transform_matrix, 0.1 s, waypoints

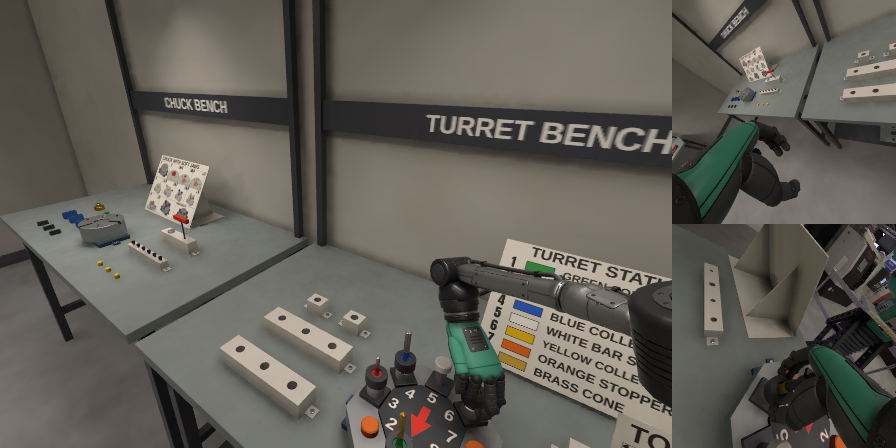R 477 -321 121, 1 0 -100, -100 -5 -1, 43, tips 15 17 124, 24 76 126, 6 75 125, -10 40 66, -22 39 60. L 455 406 382, -2 2 -100, -100 -1 2, 43, tips 15 -17 125, 24 -76 125, 6 -76 125, -10 -41 66, -22 -39 59. Base. Head -8 22. Camera 106 -13 632, 91 -14 -40, -15 -99 0
right matrix: 0.051 -0.999 0.010 0.477 -0.999 -0.051 -0.003 -0.321 0.003 -0.010 -1.000 0.121; gripper: 0.043; thumb: 0.015 0.017 0.124; index: 0.024 0.076 0.126; middle: 0.006 0.075 0.125; ring: -0.010 0.040 0.066; little: -0.022 0.039 0.060
left matrix: 0.010 -1.000 -0.015 0.455 -1.000 -0.011 0.018 0.406 -0.018 0.015 -1.000 0.382; gripper: 0.043; thumb: 0.015 -0.017 0.125; index: 0.024 -0.076 0.125; middle: 0.006 -0.076 0.125; ring: -0.010 -0.041 0.066; little: -0.022 -0.039 0.059
base: 0.000 0.000 0.000
head: -0.148 0.384

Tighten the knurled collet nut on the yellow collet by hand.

right matrix: 0.103 -0.995 0.008 0.477 -0.995 -0.103 -0.014 -0.322 0.015 -0.006 -1.000 0.120; gripper: 0.044; little: -0.021 0.039 0.059
left matrix: 0.011 -1.000 -0.015 0.455 -1.000 -0.011 0.018 0.406 -0.018 0.015 -1.000 0.382; gripper: 0.044; thumb: 0.015 -0.017 0.124; little: -0.021 -0.039 0.059
